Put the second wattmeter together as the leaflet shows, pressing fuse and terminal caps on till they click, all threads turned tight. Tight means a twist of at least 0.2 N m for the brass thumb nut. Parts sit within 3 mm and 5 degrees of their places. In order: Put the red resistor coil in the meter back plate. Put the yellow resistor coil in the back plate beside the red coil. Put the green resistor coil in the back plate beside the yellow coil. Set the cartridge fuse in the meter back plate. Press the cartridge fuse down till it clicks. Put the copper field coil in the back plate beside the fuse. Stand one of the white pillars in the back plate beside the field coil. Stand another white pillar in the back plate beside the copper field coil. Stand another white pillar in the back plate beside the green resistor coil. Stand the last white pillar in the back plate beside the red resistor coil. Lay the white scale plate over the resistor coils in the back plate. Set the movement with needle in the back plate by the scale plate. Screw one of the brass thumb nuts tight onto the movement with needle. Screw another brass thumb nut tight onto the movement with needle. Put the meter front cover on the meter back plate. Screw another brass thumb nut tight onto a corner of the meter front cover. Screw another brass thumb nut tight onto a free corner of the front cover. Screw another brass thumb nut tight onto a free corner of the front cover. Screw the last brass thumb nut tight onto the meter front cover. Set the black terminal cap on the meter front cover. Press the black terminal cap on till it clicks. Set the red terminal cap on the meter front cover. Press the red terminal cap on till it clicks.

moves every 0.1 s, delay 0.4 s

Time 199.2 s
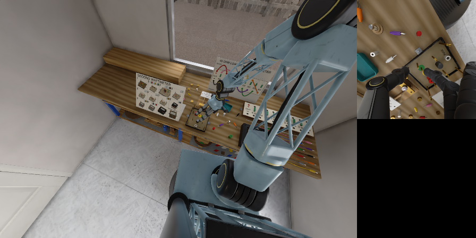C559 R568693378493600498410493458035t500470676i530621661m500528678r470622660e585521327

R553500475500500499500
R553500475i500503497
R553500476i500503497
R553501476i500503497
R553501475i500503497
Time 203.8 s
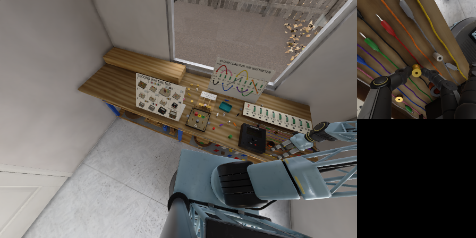C559 R696713316496600498410495458020t500477676i530624657m500521679r470625657e655549271

Ri500492506r500492506
Ri500492506r500492506
R500498500i500492505r500492505
R499488501i500492505r500492505
R495477502i500494504m500493498r500493504
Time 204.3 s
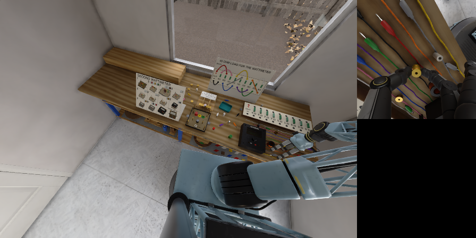C559 R696713316496600498410495458019t500477676i530615665m500520678r470615664e655549271

R485467507500499500500i500494504r500493504
R473464513
R461471519500498501500i500498501r500496502
R454481522500498501500
R450491523499497501500
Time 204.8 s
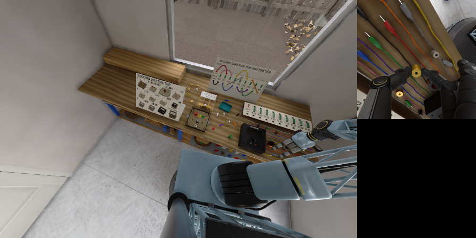C559 R693705317496600498410495457019t500477676i530604672m500520678r470604672e650543270

R449495524499497500500
R448498524500497500500
R449498524
R449498524500498501500
R449498525500497501500
